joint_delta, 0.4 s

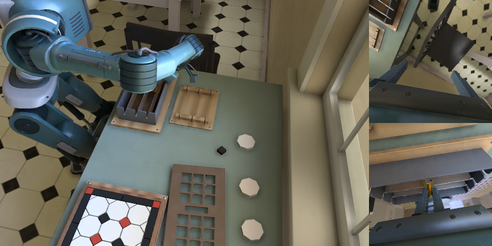R joints 101 35 -116 96 -47 86 62, 349 -138 884, -62 13 -78, -21 -98 0, 12. L joints 117 35 -102 80 -69 98 -136, 515 195 1063, 0 0 -100, 0 100 0, 110. Torso joints 333. Base. Camera 318 -991 1658, 12 64 -76, 99 -13 4

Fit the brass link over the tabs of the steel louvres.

R515505497530474476524488 B500500500
